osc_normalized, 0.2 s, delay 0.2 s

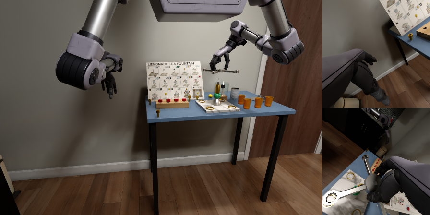R 381 -297 240, 0 0 -100, 1 100 0, 52, tips 15 12 124, 23 79 125, 5 79 126, -12 43 55, -28 39 51. L 345 347 126, 0 0 -100, -100 0 0, 96, tips 15 12 123, 26 -105 124, 5 -106 125, -16 -106 122, -40 -102 103. Base. Camera -589 194 361, 93 -12 -33, -14 -99 -1

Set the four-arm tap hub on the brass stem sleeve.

[0.001, 0.000, -0.003, 0.000, 0.000, 0.000, 0.22, 0.000, 0.000, 0.000, 0.000, 0.000, 0.000, 0.000, 0.000, 0.000, 0.000, 0.000, 0.000, 0.000, 0.000, 0.000, 0.000, 0.000, 0.000, 0.000, 0.000, 0.000, -1.00, 0.000, 0.000, 0.000, 0.000, 0.000, 0.000, 0.000, 0.000, 0.000, 0.000, 0.000, 0.000, 0.000, 0.000, 0.000, 0.000, 0.002, 0.000]
